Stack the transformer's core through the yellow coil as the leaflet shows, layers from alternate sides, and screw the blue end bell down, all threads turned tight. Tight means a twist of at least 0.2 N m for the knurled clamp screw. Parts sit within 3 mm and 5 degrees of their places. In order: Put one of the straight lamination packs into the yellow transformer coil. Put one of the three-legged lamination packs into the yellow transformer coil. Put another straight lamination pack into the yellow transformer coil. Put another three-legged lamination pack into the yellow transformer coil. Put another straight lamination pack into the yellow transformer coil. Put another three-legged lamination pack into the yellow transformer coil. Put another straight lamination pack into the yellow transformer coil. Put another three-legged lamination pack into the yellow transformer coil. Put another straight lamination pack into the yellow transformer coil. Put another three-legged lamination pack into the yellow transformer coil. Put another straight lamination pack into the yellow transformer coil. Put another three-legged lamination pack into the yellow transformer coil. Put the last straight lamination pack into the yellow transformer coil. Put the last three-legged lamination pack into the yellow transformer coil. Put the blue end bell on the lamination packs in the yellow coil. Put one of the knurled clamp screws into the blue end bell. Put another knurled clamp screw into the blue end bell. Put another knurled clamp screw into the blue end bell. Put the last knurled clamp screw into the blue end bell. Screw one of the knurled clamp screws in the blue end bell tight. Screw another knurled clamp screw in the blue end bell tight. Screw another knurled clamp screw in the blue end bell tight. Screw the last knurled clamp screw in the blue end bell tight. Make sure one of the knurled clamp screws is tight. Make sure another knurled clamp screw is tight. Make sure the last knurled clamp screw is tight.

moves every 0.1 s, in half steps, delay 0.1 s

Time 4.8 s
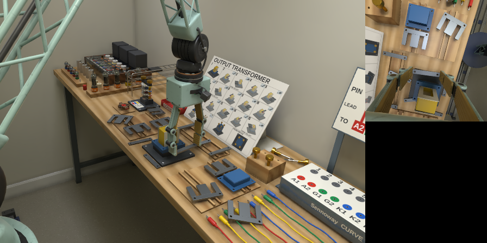C527 R507644491501600501421501439095e469459438

R468502518
R487510510500504503500
hold
R501498498502500501500
hold
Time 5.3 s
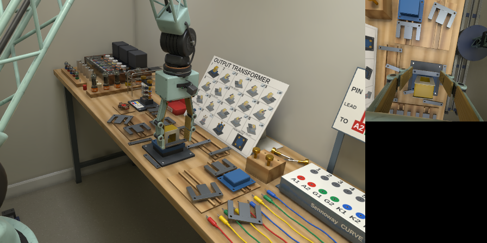C527 R497641495500600500416500446095e464458440

hold
R495508509
R490516515498500499500
R490518515
R494514511
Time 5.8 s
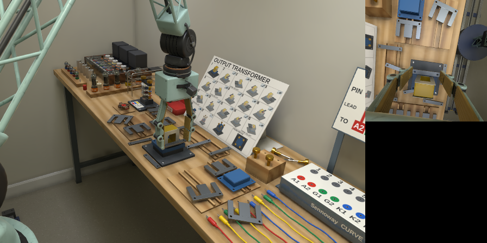C527 R497643497500600500416500446095e464459441

hold
hold
hold
hold
R500502500500500500510
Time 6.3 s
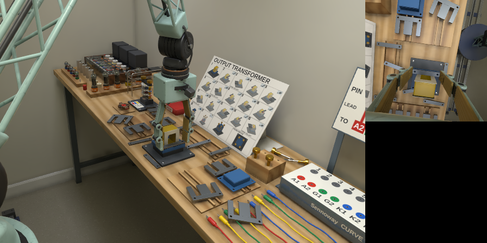C527 R496644498501600500416500446095e464460443

hold
hold
hold
R500498500
R499492502
